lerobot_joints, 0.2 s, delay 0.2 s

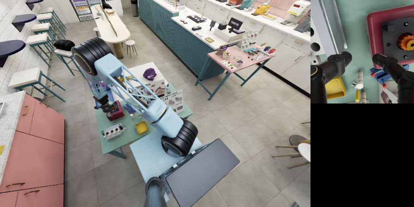R joints -25 55 3 103 -1 18 45, 653 307 228, 5 6 -100, 95 -32 3, 37, tips 0 -31 176, 30 124 157, 0 29 178, -30 123 158. Torso joints 867. Base. Camera 1 168 1165, 47 -28 -84, -51 -86 0
{"j1.pos": -24.5, "j2.pos": 55.4, "j3.pos": 2.6, "j4.pos": 102.7, "j5.pos": -0.7, "j6.pos": 17.8, "j7.pos": 45.3, "grip.pos": 24, "thumb_x.pos": 0.0, "thumb_y.pos": -31.3, "thumb_z.pos": 175.6, "index_x.pos": 30.3, "index_y.pos": 123.6, "index_z.pos": 157.4, "middle_x.pos": 0.0, "middle_y.pos": 29.1, "middle_z.pos": 178.1, "ring_x.pos": -30.3, "ring_y.pos": 123.5, "ring_z.pos": 157.5, "t1.pos": 867.2, "forward.pos": 0.0, "left.pos": 0.0, "turn_left.pos": 0.0}

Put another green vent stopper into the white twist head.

{"j1.pos": -15.8, "j2.pos": 57.7, "j3.pos": 2.9, "j4.pos": 98.6, "j5.pos": -3.4, "j6.pos": 21.6, "j7.pos": 37.8, "grip.pos": 25, "thumb_x.pos": 0.0, "thumb_y.pos": -31.7, "thumb_z.pos": 175.7, "index_x.pos": 30.3, "index_y.pos": 123.8, "index_z.pos": 157.4, "middle_x.pos": 0.0, "middle_y.pos": 29.5, "middle_z.pos": 178.2, "ring_x.pos": -30.3, "ring_y.pos": 124.2, "ring_z.pos": 156.7, "t1.pos": 867.2, "forward.pos": 0.2, "left.pos": 0.0, "turn_left.pos": 0.0}
